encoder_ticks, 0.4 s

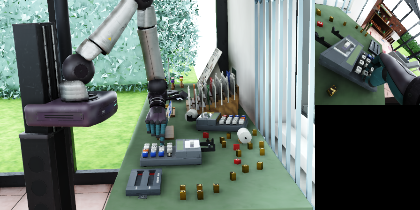R joints -35 45 7 125 123 -56 -8, 336 67 49, 3 -16 -99, 19 -97 16, 6, tips 15 31 124, 16 59 125, 7 46 62, -10 42 56, -22 42 51. Torso joints 718. Base. Camera 708 -1361 501, -25 95 -21, 97 25 -5
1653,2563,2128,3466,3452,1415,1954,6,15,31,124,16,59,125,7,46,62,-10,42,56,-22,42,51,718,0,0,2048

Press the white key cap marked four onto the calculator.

1653,2564,2127,3466,3451,1416,1955,8,15,29,124,16,61,126,7,46,62,-10,43,55,-21,41,52,718,0,0,2048
